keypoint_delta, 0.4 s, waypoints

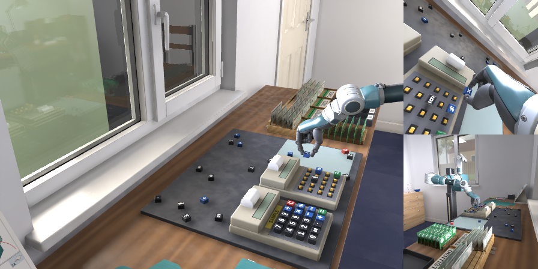R 339 554 1064, 0 100 1, -86 0 51, 7, tips 15 30 124, 16 60 125, 7 45 63, -10 42 56, -22 42 51. Base. Camera 1413, -1 42 91, 100 1 0

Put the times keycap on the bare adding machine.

R522520445494500502506501494t501514496i502486495m500500500r500500500l501500500 B500500500
